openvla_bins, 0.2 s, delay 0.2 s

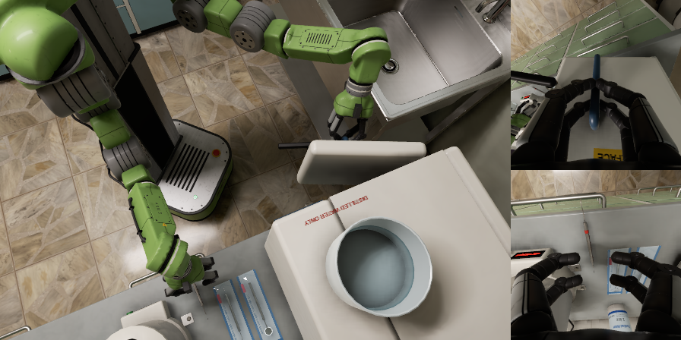R -165 300 956, 8 48 87, 94 -33 10, 40, tips 19 -28 131, 18 28 131, -18 28 131, -18 -28 131. L 233 -77 944, -7 75 66, 100 8 3, 0, tips 18 6 146, 18 -7 146, -18 -7 146, -18 6 145. Camera 1093, 2 -32 -95

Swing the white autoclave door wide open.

128 128 128 128 128 128 81 128 128 128 128 128 128 128 128 128 128 128 128 137 113 133 129 135 154 0 128 128 128 128 128 128 128 128 128 128 128 128
